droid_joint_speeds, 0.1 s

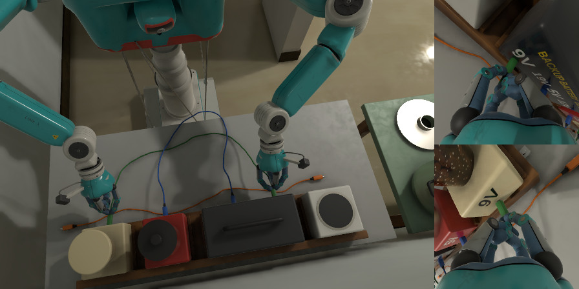R joints 107 45 -122 96 52 -39 -79, 619 -197 68, 66 1 -75, -75 0 -66, 0, tips 0 16 97, 3 0 122, 0 -15 74, -7 0 123. L joints 89 58 -99 96 -130 48 82, 626 260 67, 66 1 -75, 75 1 66, 0, tips 0 -16 97, 8 0 123, 0 16 74, -7 0 122. Torso joints 363. Base. Camera 744 79 840, -33 6 -94, 16 99 1

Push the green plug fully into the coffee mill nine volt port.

[0.01, 0.06, 0.02, 0.16, -0.12, -0.08, 0.11, 1.00, 0.000, 0.000, 0.000, 0.000, 0.000, 0.000, 0.000, 0.000, 0.000, 0.000, 0.000, 0.000, -0.02, 0.07, 0.01, 0.16, -0.10, 0.06, 0.10, 1.00, 0.000, 0.000, 0.000, 0.000, 0.000, 0.000, 0.000, 0.000, 0.000, 0.000, 0.000, 0.000, 0.000, 0.000, 0.000, 0.00]
